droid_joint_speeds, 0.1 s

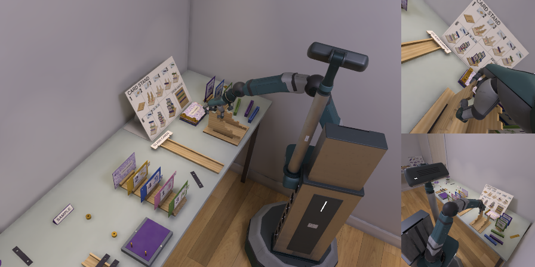R joints -79 25 93 24 2, 166 612 110, -2 0 -100, 22 98 -1, 27, tips 16 19 107, 16 77 108, 6 45 62. Torso joints 484. Base. Camera -1192 451 1279, 71 12 -69, 22 -97 7

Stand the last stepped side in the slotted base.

[0.00, -0.06, -0.05, 0.12, 0.00, 0.88, 0.000, 0.000, 0.000, 0.000, 0.000, 0.000, 0.000, 0.000, 0.000, 0.001, 0.000, 0.000, 0.00]
